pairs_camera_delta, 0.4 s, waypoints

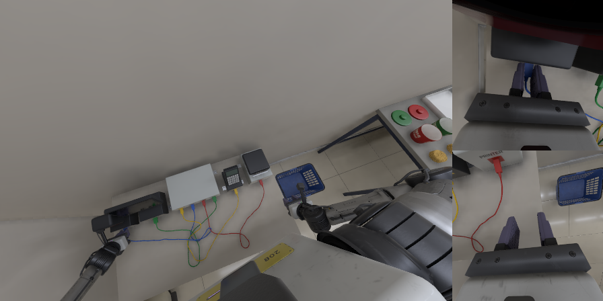R 308 244 725, -14 -4 99, 95 -30 12, 36. L -517 424 765, -15 -8 98, 94 -31 12, 15. Camera 924, 0 -36 -93

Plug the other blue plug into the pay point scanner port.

R: position x=-1 y=-3 z=+1 rotation rx=+0.4 ry=-0.1 rz=+0.1 | L: position x=+0 y=-5 z=+0 rotation rx=+0.6 ry=+0.1 rz=+0.1 grip=-14
